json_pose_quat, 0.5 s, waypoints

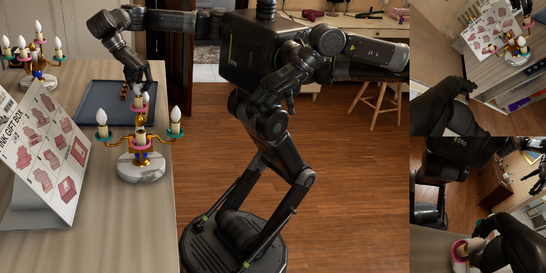R 412 -100 1107, 1 3 -100, -67 75 1, 25, tips 14 26 124, 24 65 125, 6 66 124, -10 43 56, -22 42 51. L 237 342 1183, 0 0 -100, -94 33 -1, 96, tips 15 12 123, 21 -106 124, 4 -106 125, -13 -107 122, -28 -104 102. Base. Camera 888 992 1652, -48 -70 -52, -84 54 5
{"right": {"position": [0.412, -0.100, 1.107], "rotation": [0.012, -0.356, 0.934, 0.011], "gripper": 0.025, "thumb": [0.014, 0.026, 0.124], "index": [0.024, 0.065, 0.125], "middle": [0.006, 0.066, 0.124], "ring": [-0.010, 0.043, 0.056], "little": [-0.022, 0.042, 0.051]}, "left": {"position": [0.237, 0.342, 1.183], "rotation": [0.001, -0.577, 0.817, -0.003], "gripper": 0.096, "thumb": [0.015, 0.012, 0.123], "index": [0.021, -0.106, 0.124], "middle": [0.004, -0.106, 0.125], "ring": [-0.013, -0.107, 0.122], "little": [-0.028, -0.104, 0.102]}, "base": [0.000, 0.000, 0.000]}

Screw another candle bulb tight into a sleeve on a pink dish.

{"right": {"position": [0.411, -0.101, 1.106], "rotation": [0.002, 0.147, 0.989, 0.017], "gripper": 0.010, "thumb": [0.016, 0.039, 0.122], "index": [0.023, 0.059, 0.123], "middle": [0.007, 0.060, 0.123], "ring": [-0.011, 0.043, 0.055]}, "left": {"position": [0.236, 0.341, 1.183], "rotation": [0.002, -0.577, 0.817, -0.002]}}
